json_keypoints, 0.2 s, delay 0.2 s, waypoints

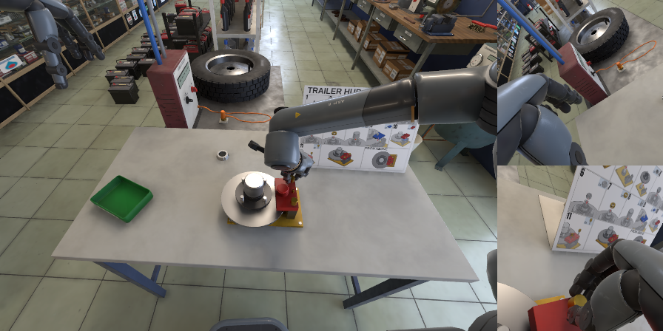R 522 -150 968, -1 1 -100, 67 -74 -1, 10, tips 16 34 123, 25 60 124, 6 61 124, -14 43 57. L 528 297 1316, 0 0 -100, -100 0 0, 96, tips 17 13 122, 29 -106 123, 6 -107 125, -18 -107 121. Head -2 49. Camera 127 -2 1480, 66 -3 -75, -4 -100 0
{"right": {"points": [523.6, -151.2, 1087.8, 512.3, -138.8, 968.0, 532.6, -161.4, 967.6], "thumb": [15.8, 33.9, 123.2], "index": [24.7, 60.2, 124.3], "middle": [5.6, 61.3, 124.4], "ring": [-13.6, 42.9, 56.7]}, "left": {"points": [528.0, 297.5, 1436.2, 470.0, 297.3, 1316.3, 586.0, 297.4, 1316.2], "thumb": [16.9, 12.7, 121.9], "index": [29.1, -106.0, 123.5], "middle": [5.6, -106.9, 124.6], "ring": [-18.0, -107.0, 121.0]}, "head": [-0.037, 0.851]}

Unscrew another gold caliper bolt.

{"right": {"points": [521.2, -152.4, 1086.8, 509.6, -151.6, 967.0, 529.6, -150.7, 966.7], "thumb": [18.0, 58.3, 113.4], "index": [23.8, 48.5, 120.4], "middle": [5.6, 50.3, 120.0], "ring": [-13.4, 42.5, 56.6]}, "left": {"points": [529.7, 296.0, 1436.6, 471.5, 295.4, 1316.7, 587.5, 296.6, 1316.6]}}
